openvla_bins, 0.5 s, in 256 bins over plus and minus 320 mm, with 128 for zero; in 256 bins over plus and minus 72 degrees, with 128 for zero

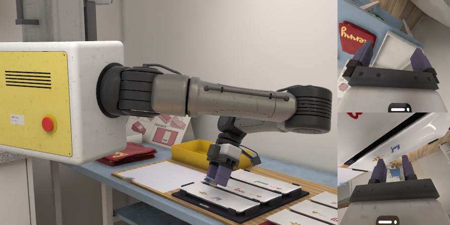R 137 194 1232, -32 92 -23, 42 -8 -91, 40. L -440 -38 1665, 2 99 17, -85 -8 53, 94. Base. Camera 475, -1 -99 -17

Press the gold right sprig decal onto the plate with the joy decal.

143 140 110 140 105 142 100 128 128 128 128 128 128 255 128 128 128
